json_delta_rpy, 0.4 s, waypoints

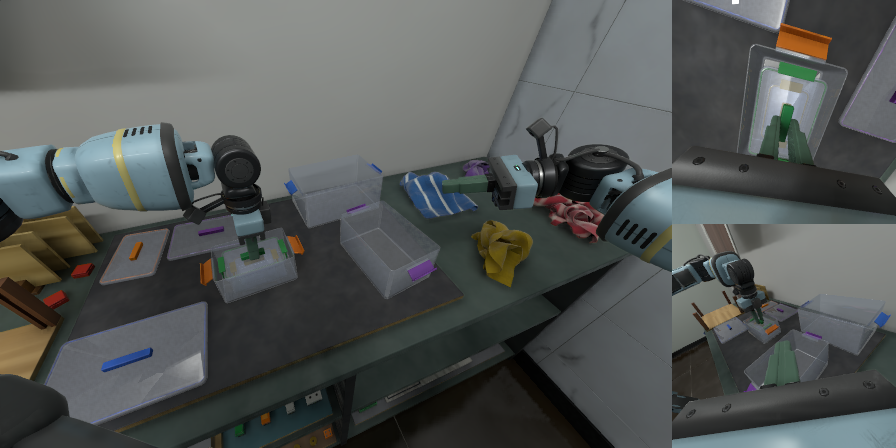R 650 -94 234, 0 97 -26, 100 -1 0, 0. L 523 285 91, -4 6 -100, 78 62 0, 12. Base. Camera 202 20 484, 74 18 -64, 24 -97 0

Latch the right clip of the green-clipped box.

{"right": {"position": {"x": -0.1, "y": -0.7, "z": 0.3}}, "left": {"position": {"x": 0.2, "y": 0.0, "z": 0.1}, "rotation": {"roll": -0.5, "pitch": -0.2, "yaw": 0.6}, "grip": 0.29}, "base": {"forward": 0.3, "left": -0.1, "turn_left": 0.0}}
